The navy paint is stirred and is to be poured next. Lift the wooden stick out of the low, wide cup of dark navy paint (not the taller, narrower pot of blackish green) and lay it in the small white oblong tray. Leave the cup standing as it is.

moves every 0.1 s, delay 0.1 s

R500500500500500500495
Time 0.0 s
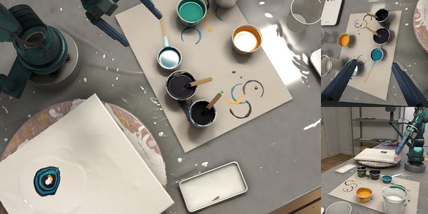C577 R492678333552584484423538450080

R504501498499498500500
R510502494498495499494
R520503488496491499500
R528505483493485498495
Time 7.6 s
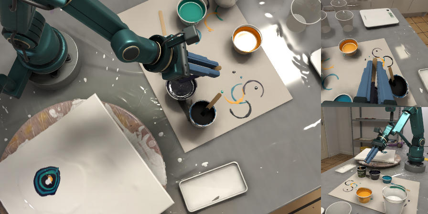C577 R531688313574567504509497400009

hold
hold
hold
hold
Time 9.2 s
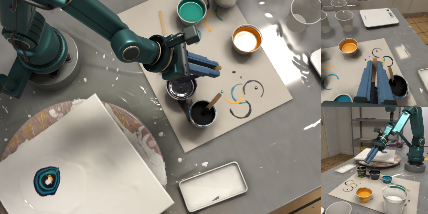C577 R531688313574567504509497400009

hold
hold
hold
hold
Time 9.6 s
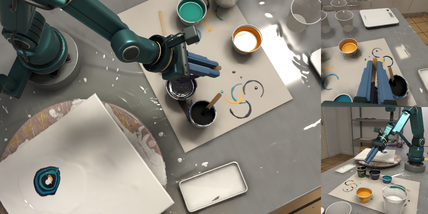C577 R531688313574567504509497400009

hold
hold
hold
hold
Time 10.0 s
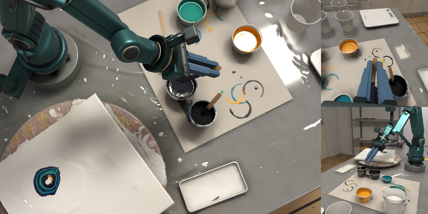C577 R531688313574567504509497400009

hold
hold
hold
hold
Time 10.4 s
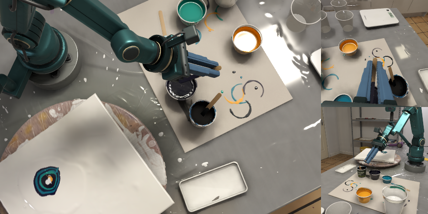C577 R531688313574567504509497400009

hold
hold
hold
hold
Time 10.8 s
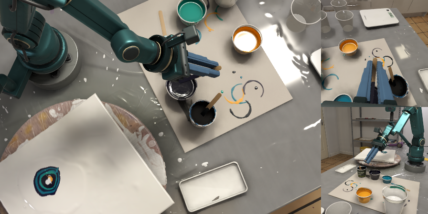C577 R531688313574567504509497400009

hold
hold
hold
hold
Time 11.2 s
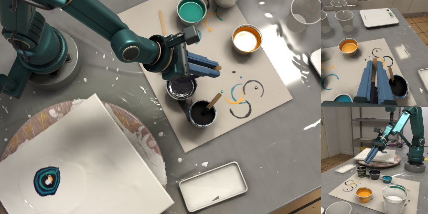C577 R531688313574567504509497400009

hold
hold
hold
hold
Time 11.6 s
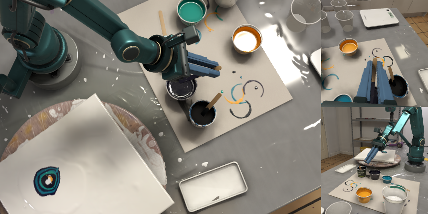C577 R531688313574567504509497400009

hold
hold
R500498493499500500500
R499496484
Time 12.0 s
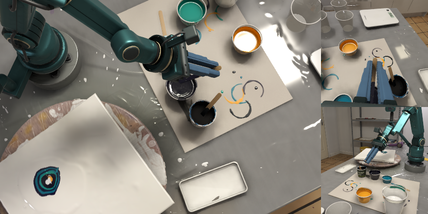C577 R531688313574567504509497400009

R499495468498501499500
R499495455498501499500
R501498444499501500500
R504502439502499501500
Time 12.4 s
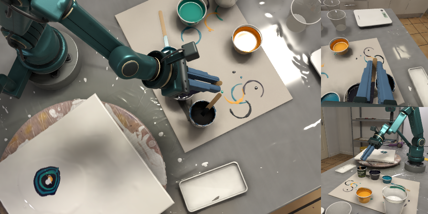C577 R531686302575566503508495400009

R507508438504498502500
R508513439506496503500
R508516445505496504500
R508517451504496504500
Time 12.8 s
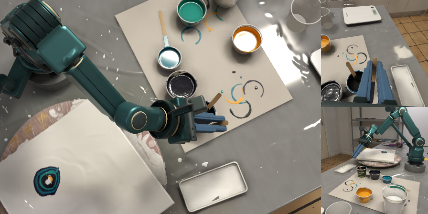C577 R534689278573568510512501401009

R508517457503497504500
R507516463501497504500
R506514468499498504500
R506513471498498504500
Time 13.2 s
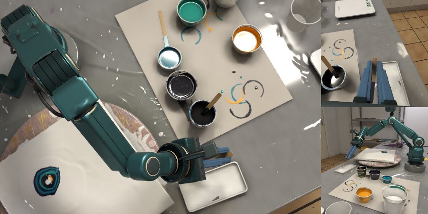C577 R536695265569571514516505401009

R506512473497499503500
R505511476496499503500
R504508482495500503500
R502505489
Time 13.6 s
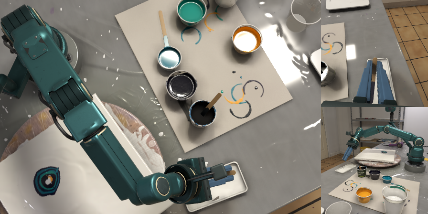C577 R538699257565575513517502401009

hold
hold
hold
hold
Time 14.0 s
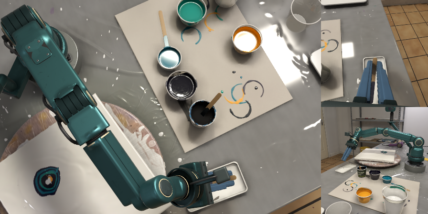C577 R538700255565576511517500401009

hold
hold
hold
hold
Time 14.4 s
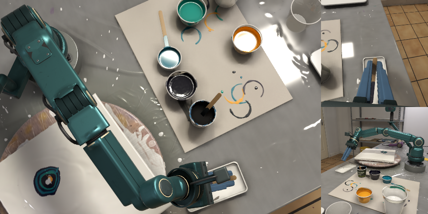C577 R538700255565575511517500401009

hold
hold
hold
hold
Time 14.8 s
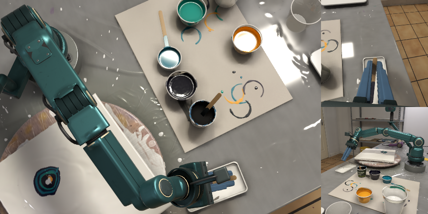C577 R538700255565575511517500401009

hold
hold
hold
hold
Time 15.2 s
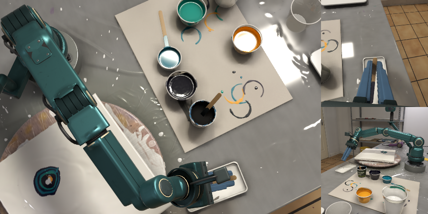C577 R538700255565575511517500401009

hold
hold
hold
hold
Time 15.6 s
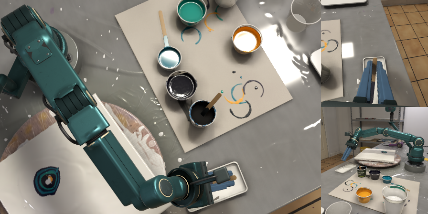C577 R538700255565575511517500401009

hold
hold
hold
R500504500
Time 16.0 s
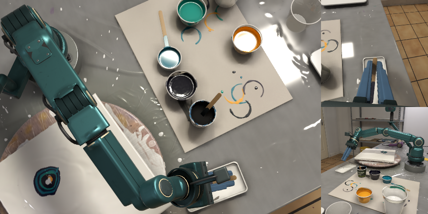C577 R538700255565575511517500401009

R500509499
R500517498
R501522497500501499500
R503524498500501498500
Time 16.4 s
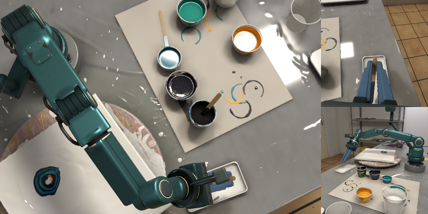C577 R538704255565575511517500401009

R507523500501501496500
R508523501501500496500
R508523501501500495500
R506520501500500496507
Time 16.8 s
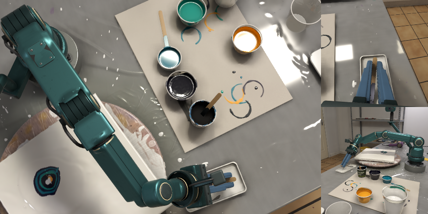C577 R540711255568573511516500401010

R504516500500501496500
R502509500
hold
R501501500500500500500
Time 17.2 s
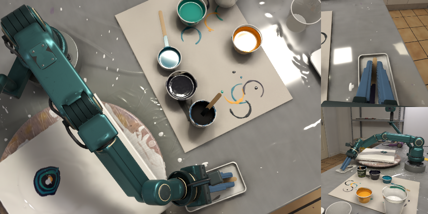C577 R541716255571570511516500401010

hold
R500500500
hold
hold
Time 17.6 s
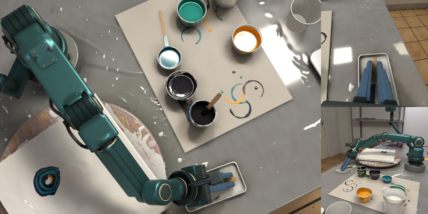C577 R542717255570570511516500401010

hold
hold
hold
R500500500500500500510
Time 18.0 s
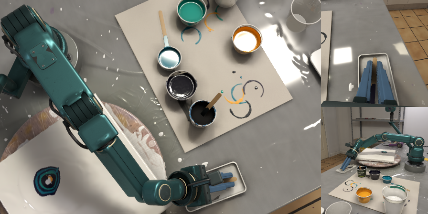C577 R542716255571570511516500401009

R500500500500500500509
hold
R499496500
R497491500
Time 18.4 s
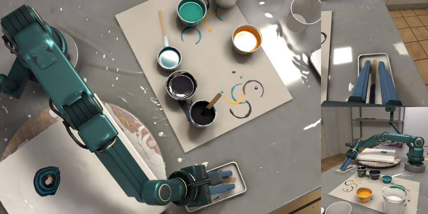C577 R542716255571570511516500401018

R493480499
R489471498500500500540
R484461497500500500540
R479456497500500500540
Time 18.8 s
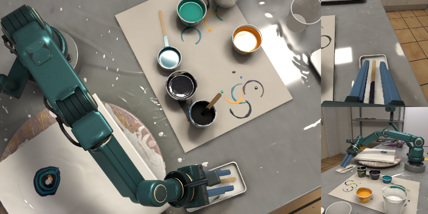C577 R539709255571570511516500401039

R477455497500500500525
R478457497
R483466497
R488476498
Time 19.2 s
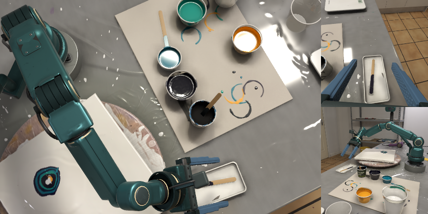C577 R531693253571570511515499401080

R494487499
R497494500
hold
hold
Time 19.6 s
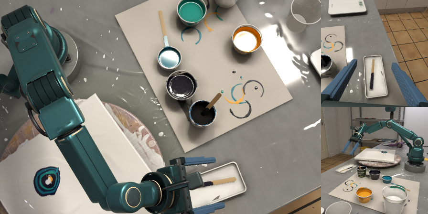C577 R529689253571570511516500401080

hold
hold
hold
hold
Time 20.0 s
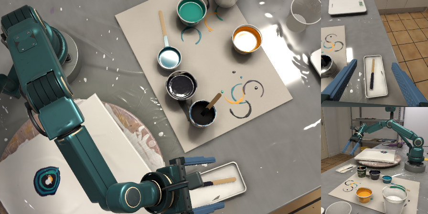C577 R529689253571570511516500401080

hold
hold
hold
hold
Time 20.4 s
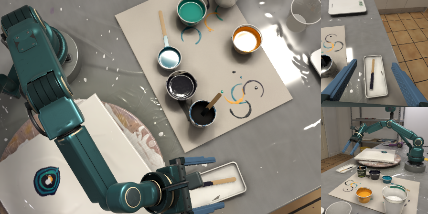C577 R529689253571570511516500401080

hold
hold
hold
hold
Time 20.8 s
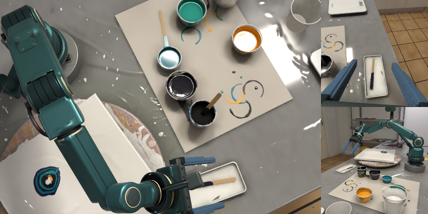C577 R529689253571570511516500401080

hold
hold
hold
hold
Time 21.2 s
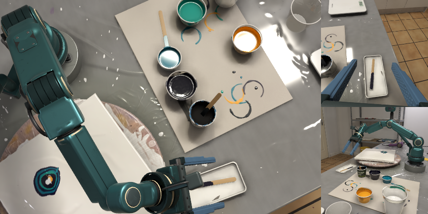C577 R529689253571570511516500401080

done
